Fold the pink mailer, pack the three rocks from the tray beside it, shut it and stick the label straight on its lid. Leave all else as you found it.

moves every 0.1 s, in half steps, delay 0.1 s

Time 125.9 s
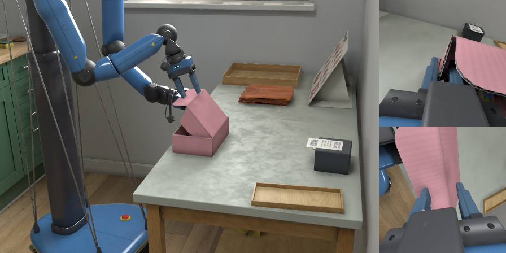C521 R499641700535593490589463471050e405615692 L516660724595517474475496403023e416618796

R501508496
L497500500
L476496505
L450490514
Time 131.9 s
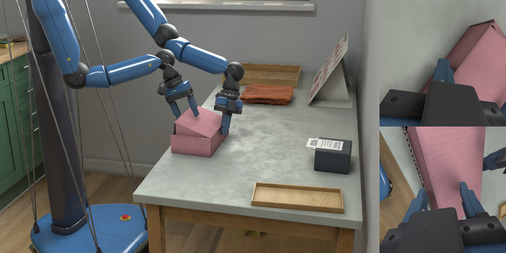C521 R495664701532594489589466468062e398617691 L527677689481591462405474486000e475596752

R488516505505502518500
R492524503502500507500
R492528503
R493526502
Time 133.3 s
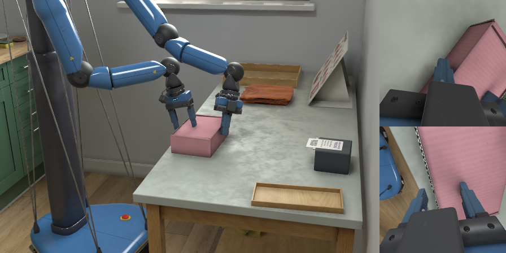C521 R493673702523597492591476467062e401616691 L527677689481591462404474486000e475596752

R496460502 L513462498500500500514
R494432503 L516436503500500500507
R492424503 L513426512500500500522
R494452503 L508438512
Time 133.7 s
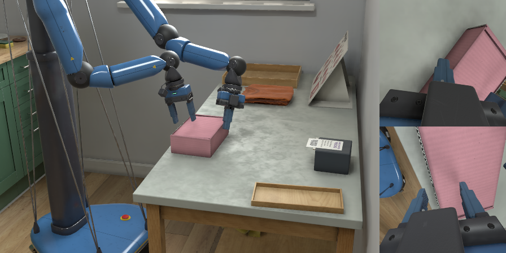C521 R492665702522597492592477467062e401616691 L530669689481591462405474486000e475597753

R500484500 L503456508500500500540
L503470506
L508476510503498497529
L530472530513494477500
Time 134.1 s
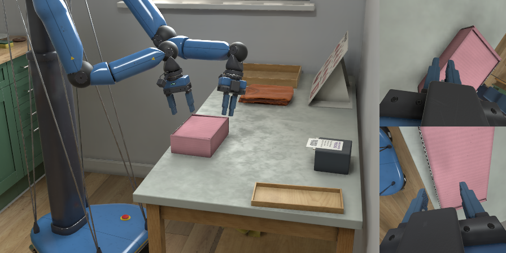C521 R491658702521597492592477467062e401616692 L531658691481591462404474486022e474599755

L552466555523490454500
L567468572530484443495
L576474582531480442493
L580476588528480442500
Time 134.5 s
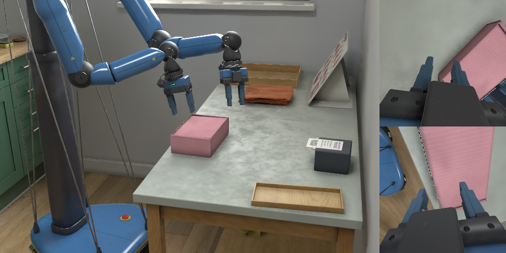C521 R491659702521597492592477467062e402616692 L542651702512596476403506476035e467604758

L578474592527480441500
L576468595527482441500
L574464600524486441496
L570462604523490442500
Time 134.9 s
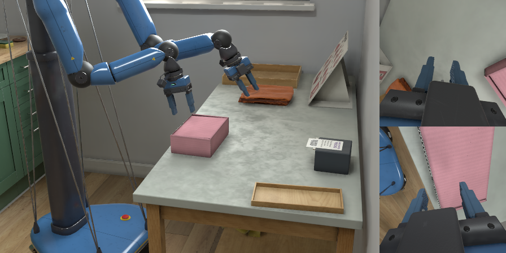C521 R491659702521597492592477467062e402616692 L559645722554584499420551469033e460609763

R499500501 L568462604520494445500
L563462603521496449500
L561462603523498454496
L558460600525502458500
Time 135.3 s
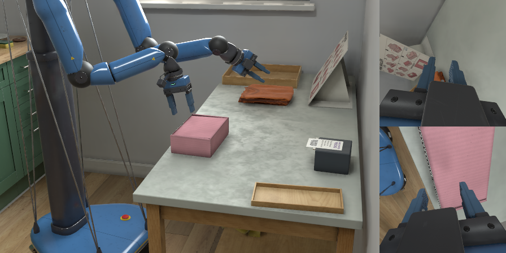C521 R491659702521597492592477467062e402616692 L574637745583555514450583475029e454613771

L553462596524504462500
L542468581522504469500
L530476559517504478500
L514486532511504488500
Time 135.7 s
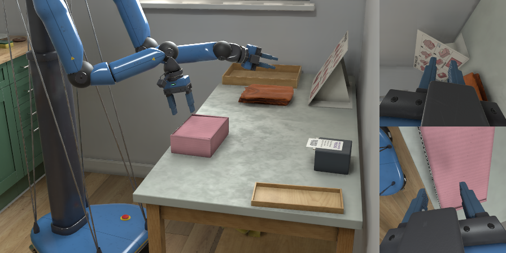C521 R491659702521597492592477467062e402616692 L586629765595527519474596492025e454614776

hold
hold
hold
L500500500 B500500499
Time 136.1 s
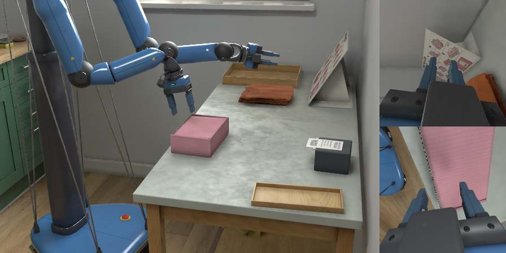C521 R491659702521597492592477467062e402616692 L588627769596521518479598497025e454614777

B501501492
B503502480
B505503466
B507504454
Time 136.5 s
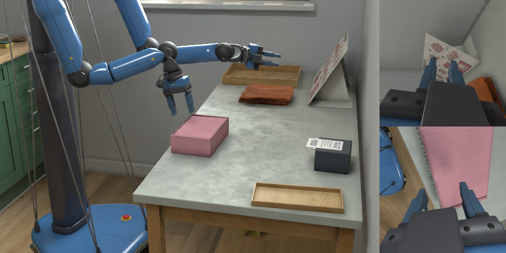C521 R490658700521597492590477464062e401616691 L589627763597521515479598497025e456614775

B509505444
B511505436
B511506431
B511506429
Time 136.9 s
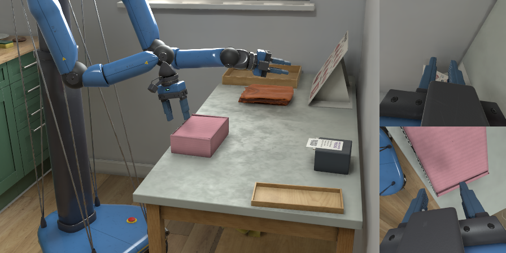C521 R486659682519597488583477449062e396616689 L594627728598521499479598501025e464614763

B511506430
B510505434
B509505442
B507504451
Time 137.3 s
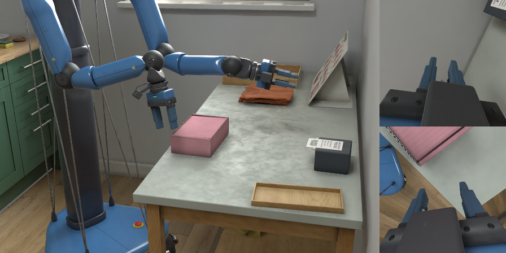C521 R476659662516597484571477433062e389616688 L591627684595521478480598505025e472614745

B505503463
B504502477
B502501490
hold
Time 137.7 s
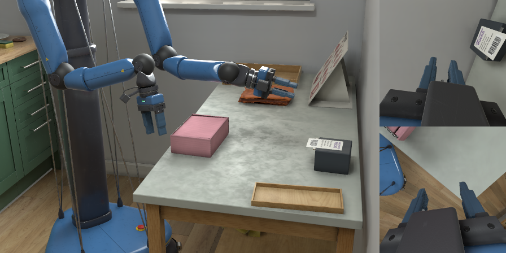C521 R468659652515597483562477425062e386616688 L586627660592521467481598507025e474614735

hold
hold
hold
hold
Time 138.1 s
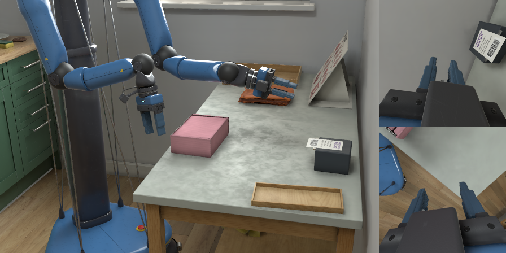C521 R468659652514597482562477425062e385616688 L585627659592521467481598507025e474614735

hold
R500508500e500508500 L500508500e500508500
R500524500e500524500 L500522500e500524500
R500538500e500538500 L500538500e500538500
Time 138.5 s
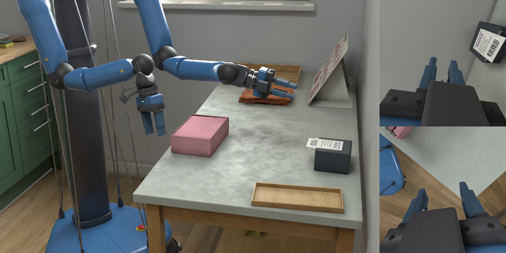C521 R468659651514597482562477425062e385617688 L585628659592521467481598507025e474615735

R500548500e499542501 L500548500e500542500
R500548500e499542501 L500550500e500540500
R500544500e499540501 L500544500e500540500
R499538501e500540500 L499538501e500540500
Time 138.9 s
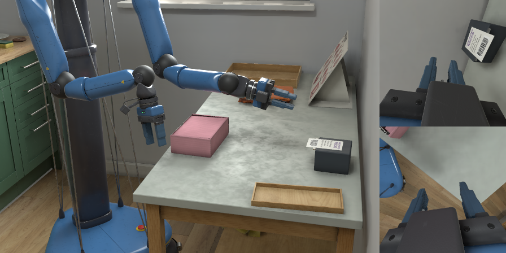C521 R468670651514597482562477425062e385625688 L585638659592521467481598507025e474623735

R499538501e500540500 L499538501e500540500
R500538500e500540500 L500538500e500540500
R500532500e501540499 L500532500e500540500
R500518500e501532499 L500518500e500532500
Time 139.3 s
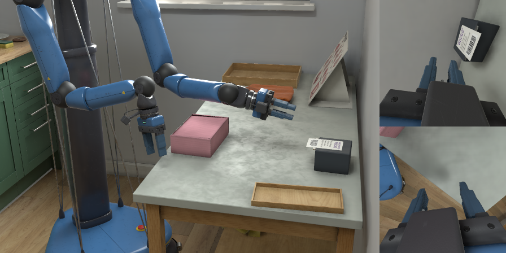C521 R468679652514597482562477425062e385634688 L585647659592521467481598507025e474632735

hold
hold
hold
hold
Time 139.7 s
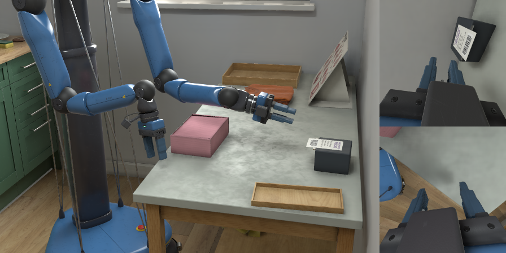C521 R468681651515597482562477425062e385638688 L585649659592521467481598507025e474636735

hold
L511528488
L523556478
L527564473
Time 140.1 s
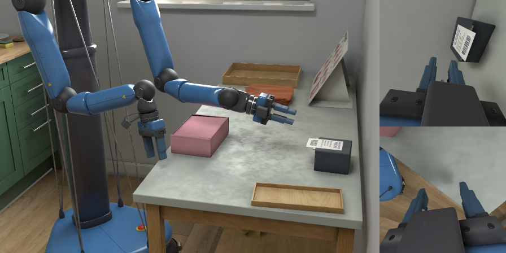C521 R468681652515597482562477425062e385638688 L586652658592521467481598507025e475636734

L526562475
L519548479
L516532485
L518520489
